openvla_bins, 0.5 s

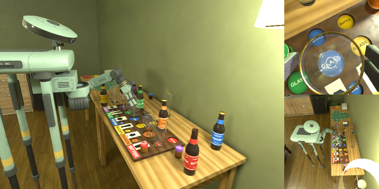R -55 51 1219, 52 82 24, -7 32 -94, 107. Base. Camera 602, 2 -95 -33

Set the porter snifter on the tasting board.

128 133 130 128 128 128 201 128 128 128
